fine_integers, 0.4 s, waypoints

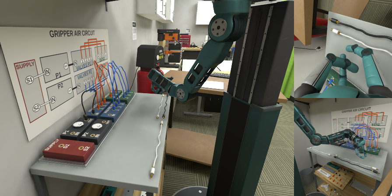R 120 -549 933, -24 -46 -85, 63 60 -50, 27, tips 0 29 107, 15 9 152, -16 9 152. Base. Camera 588 579 1350, -29 -89 -36, -95 31 0
12008,-54924,93333,-11102,-27608,8281,2698,0,2937,10667,1546,892,15224,-1572,908,15220,0,0,0

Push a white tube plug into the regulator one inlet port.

7322,-58770,91419,-8554,-26786,8943,2666,0,2928,10672,1520,851,15164,-1552,927,15224,-1,0,1
